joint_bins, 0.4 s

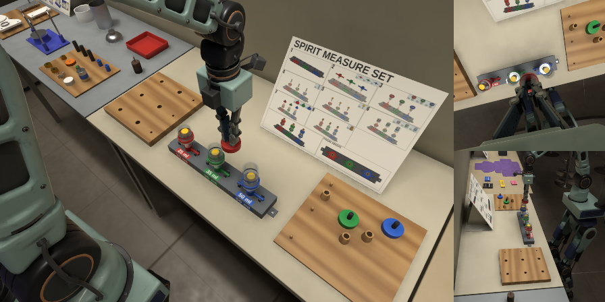R joints 2 12 -2 116 0 52 4, 433 -31 1071, 0 -1 -100, -13 -99 1, 10. Torso joints 422. Base. Camera 72 -305 1587, 48 39 -78, 56 -83 -6

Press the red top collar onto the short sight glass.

95 138 143 119 123 127 178 0 128 128 128 128
